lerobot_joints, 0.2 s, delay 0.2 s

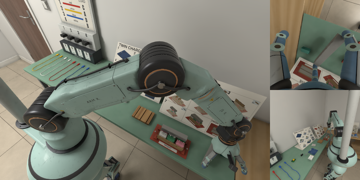R joints 62 54 76 -15 35 -128, 263 -620 911, -7 -30 -95, 21 93 -31, 142, tips 0 -84 146, 73 43 145, -73 42 145. Torso joints 322. Base. Camera -80 -356 1537, 59 33 -73, 50 -86 2
{"j1.pos": 62.2, "j2.pos": 53.7, "j3.pos": 76.1, "j4.pos": -14.5, "j5.pos": 35.4, "j6.pos": -128.0, "grip.pos": 100, "thumb_x.pos": 0.0, "thumb_y.pos": -83.6, "thumb_z.pos": 145.5, "index_x.pos": 73.2, "index_y.pos": 42.5, "index_z.pos": 145.2, "middle_x.pos": -73.1, "middle_y.pos": 42.4, "middle_z.pos": 145.2, "t1.pos": 321.9, "forward.pos": 0.0, "left.pos": 0.0, "turn_left.pos": 0.0}

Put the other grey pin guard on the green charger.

{"j1.pos": 59.2, "j2.pos": 44.2, "j3.pos": 85.1, "j4.pos": -19.7, "j5.pos": 43.6, "j6.pos": -97.3, "grip.pos": 97, "thumb_x.pos": 0.0, "thumb_y.pos": -83.1, "thumb_z.pos": 145.4, "index_x.pos": 70.2, "index_y.pos": 41.5, "index_z.pos": 147.2, "middle_x.pos": -70.1, "middle_y.pos": 41.3, "middle_z.pos": 147.2, "t1.pos": 321.9, "forward.pos": 0.0, "left.pos": 0.1, "turn_left.pos": 0.0}
